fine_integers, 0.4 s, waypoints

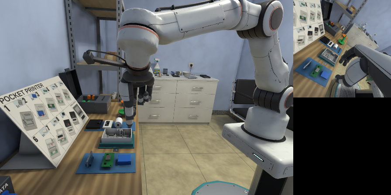R 683 10 204, -1 -3 -100, -14 -99 3, 51, tips 21 30 177, 34 103 178, 9 102 178, -14 57 94, -31 56 84. Camera 741 499 426, -22 -93 -30, -98 22 4
68267,960,20411,31029,-2160,-70,5080,2118,3031,17668,3363,10277,17810,859,10205,17785,-1404,5681,9365,-3069,5582,8424

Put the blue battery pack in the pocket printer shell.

68257,964,10569,31027,-2158,-66,5090,2109,2986,17690,3327,10220,17767,856,10223,17791,-1409,5688,9385,-3042,5586,8419
